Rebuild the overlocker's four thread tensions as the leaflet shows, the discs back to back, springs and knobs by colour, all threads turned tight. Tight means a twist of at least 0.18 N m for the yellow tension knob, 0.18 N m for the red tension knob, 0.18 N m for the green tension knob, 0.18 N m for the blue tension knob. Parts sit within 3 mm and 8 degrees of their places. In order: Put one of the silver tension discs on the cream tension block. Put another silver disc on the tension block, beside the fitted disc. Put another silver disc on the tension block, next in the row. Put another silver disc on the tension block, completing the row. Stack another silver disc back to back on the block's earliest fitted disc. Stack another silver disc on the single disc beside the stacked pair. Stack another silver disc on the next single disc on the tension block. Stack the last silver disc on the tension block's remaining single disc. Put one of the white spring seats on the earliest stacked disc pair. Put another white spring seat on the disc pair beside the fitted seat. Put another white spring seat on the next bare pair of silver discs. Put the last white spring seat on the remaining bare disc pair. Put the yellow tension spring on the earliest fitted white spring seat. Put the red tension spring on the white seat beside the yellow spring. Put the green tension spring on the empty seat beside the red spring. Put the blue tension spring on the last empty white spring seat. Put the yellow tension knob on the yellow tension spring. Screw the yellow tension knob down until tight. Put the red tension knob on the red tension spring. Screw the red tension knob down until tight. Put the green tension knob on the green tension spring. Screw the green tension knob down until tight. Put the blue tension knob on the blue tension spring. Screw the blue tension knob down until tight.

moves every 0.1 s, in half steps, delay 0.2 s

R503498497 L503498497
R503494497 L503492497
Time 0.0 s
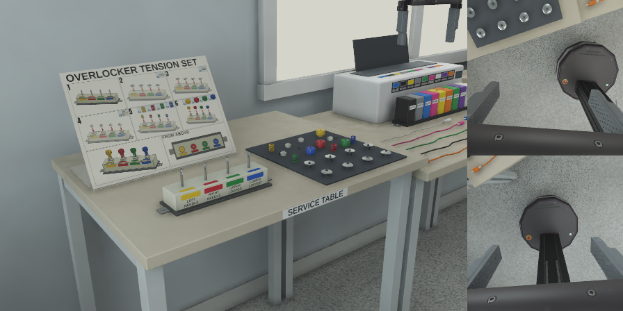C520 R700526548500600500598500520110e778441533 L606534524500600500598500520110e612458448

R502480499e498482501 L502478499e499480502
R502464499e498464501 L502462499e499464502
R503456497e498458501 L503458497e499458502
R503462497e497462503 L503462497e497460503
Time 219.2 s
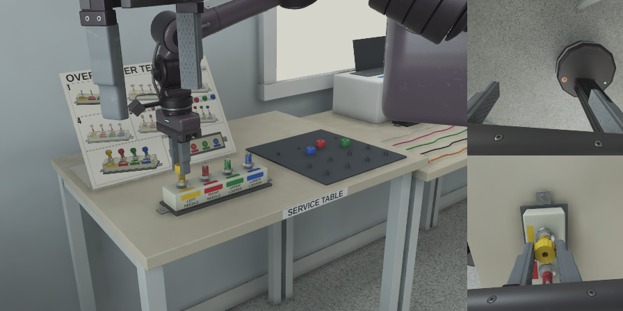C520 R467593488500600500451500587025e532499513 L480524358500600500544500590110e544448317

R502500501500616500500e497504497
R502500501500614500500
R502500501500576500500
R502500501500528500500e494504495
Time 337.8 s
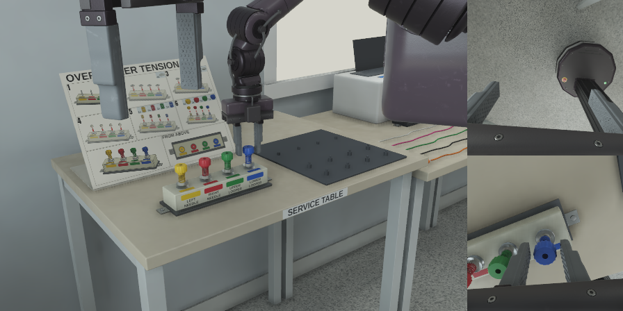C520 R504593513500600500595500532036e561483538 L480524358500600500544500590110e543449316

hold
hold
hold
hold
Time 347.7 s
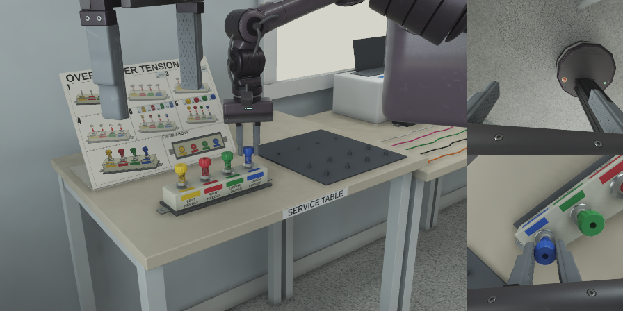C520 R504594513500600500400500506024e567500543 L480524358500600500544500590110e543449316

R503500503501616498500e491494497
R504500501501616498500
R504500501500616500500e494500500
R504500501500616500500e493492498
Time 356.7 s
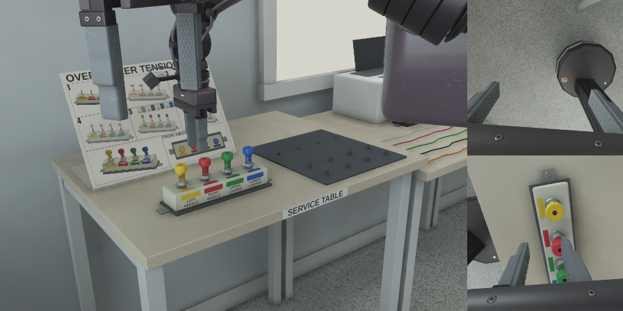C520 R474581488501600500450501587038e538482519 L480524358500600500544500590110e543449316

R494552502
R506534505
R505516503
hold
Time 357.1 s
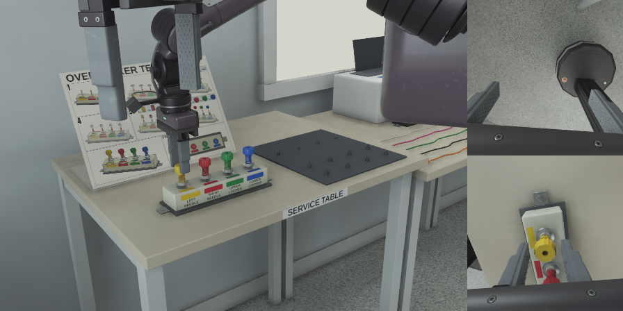C520 R467593488501600500450500586038e531491510 L480524358500600500544500590110e543449316

hold
R502498499500500500462
hold
hold
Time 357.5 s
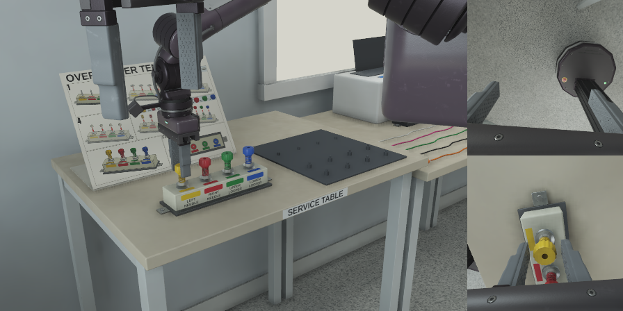C520 R467594488500600500450500586038e531493510 L480524358500600500544500590110e543449316

R505498503
hold
hold
R504498501500504500500
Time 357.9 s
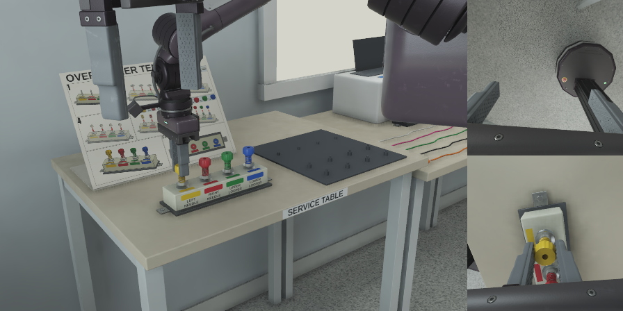C520 R467594488500600500450500586025e531493510 L480524358500600500544500590110e543449316

R504498501500532500500
R504498501500566500500e499514504
R504498501500558500500
hold
hold
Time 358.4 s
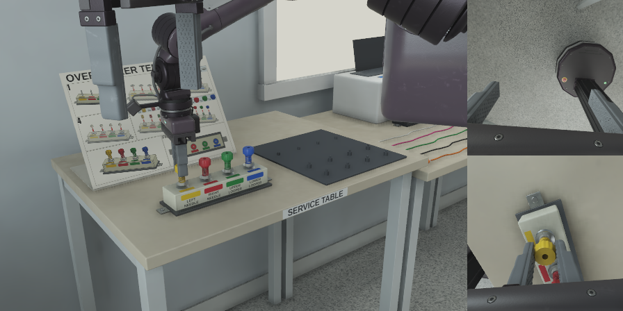C520 R467594488500600500472500596025e531494511 L480524358500600500544500590110e543449316

R502498501
R502498501498504501521
hold
hold
R502498501500502500500
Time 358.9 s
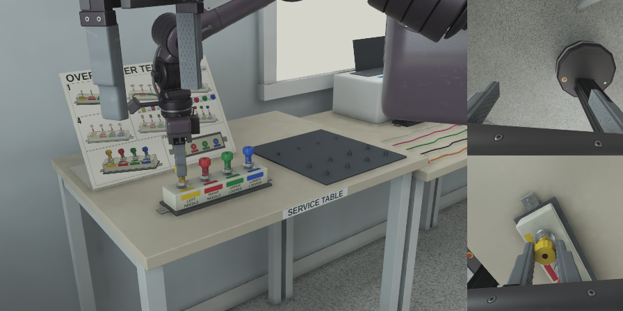C520 R467594488500600500482500598025e531495511 L480524358500600500544500590110e543449316

hold
hold
hold
R504484501500494500500
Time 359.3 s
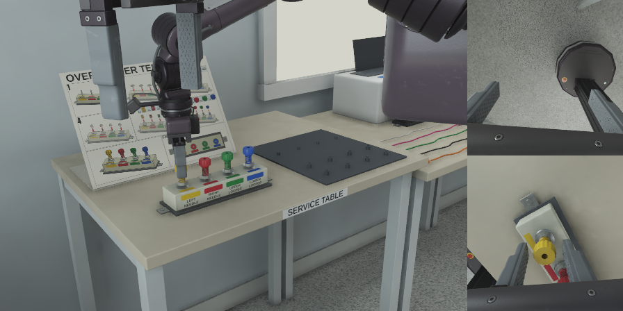C520 R467594488500600500482500598046e531495511 L480524358500600500544500590110e543449316

R504464499500486500500
R511444488501486502500
R524436474500488500500
R536442452e509464503
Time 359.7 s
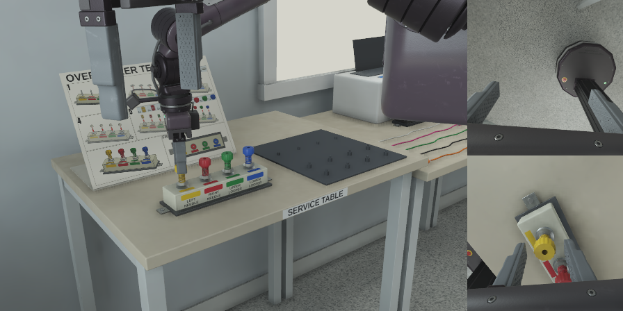C520 R467590488500600500478500597046e531492512 L480524358500600500544500590110e543449316

R549458433500498500500e506472500
R550470431e503478497
R541476442e502472491
R532484459e498476488
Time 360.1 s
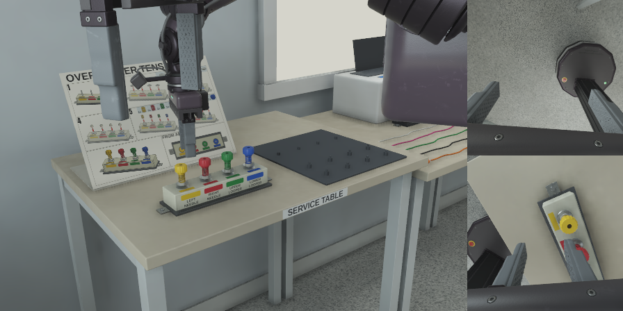C520 R474579478500600500472500596046e534485514 L480524358500600500544500590110e543449316

R522490475e497490490
R511494488e499498496
hold
hold
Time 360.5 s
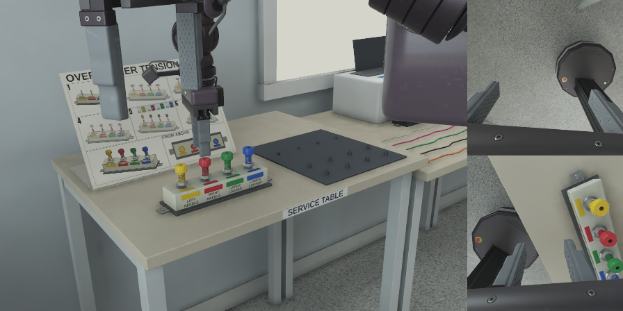C520 R480575468500600500472500596046e534480512 L480524358500600500544500590110e543449316

R504500501
hold
hold
hold
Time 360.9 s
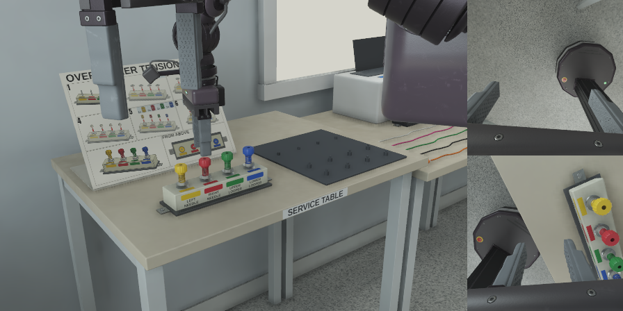C520 R481575467500600500472500596046e534480512 L480524358500600500544500590110e543449316

hold
hold
hold
hold
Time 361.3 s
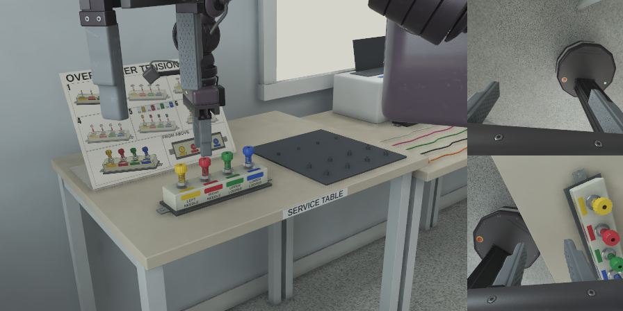C520 R481575467500600500472500596046e534480512 L480524358500600500544500590110e543449316

hold
hold
hold
hold
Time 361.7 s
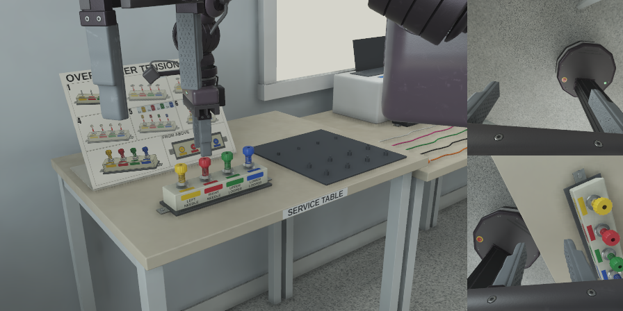C520 R481575467500600500472500596046e534480512 L480524358500600500544500590110e543449316

done
